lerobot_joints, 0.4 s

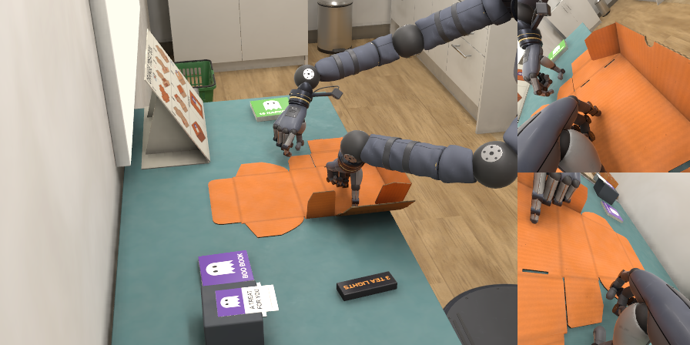R joints 54 29 -57 47 99 -52 -64, 671 -209 13, 8 12 -99, 53 84 14, 26, tips 16 18 106, 16 75 108, 6 44 74, -10 41 66, -22 39 60. L joints 54 20 -67 68 85 -60 -55, 559 24 13, 1 0 -100, -5 100 0, 73, tips 15 13 122, 15 -105 124, 6 -44 74, -10 -41 66, -22 -39 60. Torso joints 745. Base. Camera 875 1506 952, -5 -87 -50, -100 8 -4
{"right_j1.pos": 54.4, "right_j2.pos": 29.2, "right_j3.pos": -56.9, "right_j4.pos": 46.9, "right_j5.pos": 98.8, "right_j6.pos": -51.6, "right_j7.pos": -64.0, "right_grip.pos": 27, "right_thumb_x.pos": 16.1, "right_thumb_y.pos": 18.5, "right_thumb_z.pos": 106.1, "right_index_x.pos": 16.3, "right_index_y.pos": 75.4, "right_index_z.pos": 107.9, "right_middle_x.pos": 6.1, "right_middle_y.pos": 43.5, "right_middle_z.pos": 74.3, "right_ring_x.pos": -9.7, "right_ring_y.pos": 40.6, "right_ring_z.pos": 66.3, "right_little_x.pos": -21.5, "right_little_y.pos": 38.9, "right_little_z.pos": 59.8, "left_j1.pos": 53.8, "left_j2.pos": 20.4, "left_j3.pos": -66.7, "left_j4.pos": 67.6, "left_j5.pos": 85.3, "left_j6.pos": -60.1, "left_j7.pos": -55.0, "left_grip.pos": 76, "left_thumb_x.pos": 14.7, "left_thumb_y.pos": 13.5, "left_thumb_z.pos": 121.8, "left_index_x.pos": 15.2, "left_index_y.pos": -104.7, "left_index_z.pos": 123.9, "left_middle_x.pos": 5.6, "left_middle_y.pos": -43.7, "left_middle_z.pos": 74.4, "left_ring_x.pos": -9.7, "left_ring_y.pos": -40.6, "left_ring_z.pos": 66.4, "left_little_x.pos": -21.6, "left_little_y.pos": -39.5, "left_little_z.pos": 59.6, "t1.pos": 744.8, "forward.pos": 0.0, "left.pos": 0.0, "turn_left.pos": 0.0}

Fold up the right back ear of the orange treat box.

{"right_j1.pos": 53.8, "right_j2.pos": 26.2, "right_j3.pos": -56.4, "right_j4.pos": 43.0, "right_j5.pos": 98.6, "right_j6.pos": -50.5, "right_j7.pos": -66.2, "right_grip.pos": 28, "right_thumb_x.pos": 16.2, "right_thumb_y.pos": 18.4, "right_thumb_z.pos": 106.4, "right_index_x.pos": 16.3, "right_index_y.pos": 75.3, "right_index_z.pos": 108.0, "right_middle_x.pos": 6.4, "right_middle_y.pos": 43.6, "right_middle_z.pos": 74.8, "right_ring_x.pos": -9.7, "right_ring_y.pos": 40.8, "right_ring_z.pos": 66.3, "right_little_x.pos": -21.1, "right_little_y.pos": 38.3, "right_little_z.pos": 59.7, "left_j1.pos": 53.4, "left_j2.pos": 19.6, "left_j3.pos": -67.1, "left_j4.pos": 65.3, "left_j5.pos": 85.3, "left_j6.pos": -60.1, "left_j7.pos": -56.5, "left_grip.pos": 60, "left_thumb_x.pos": 12.1, "left_thumb_y.pos": 6.8, "left_thumb_z.pos": 122.7, "left_index_x.pos": 16.2, "left_index_y.pos": -91.7, "left_index_z.pos": 127.3, "left_middle_x.pos": 6.4, "left_middle_y.pos": -43.4, "left_middle_z.pos": 74.6, "left_ring_x.pos": -9.7, "left_ring_y.pos": -40.3, "left_ring_z.pos": 66.7, "left_little_x.pos": -21.5, "left_little_y.pos": -39.5, "left_little_z.pos": 59.5, "t1.pos": 744.1, "forward.pos": 0.0, "left.pos": 0.0, "turn_left.pos": 0.0}
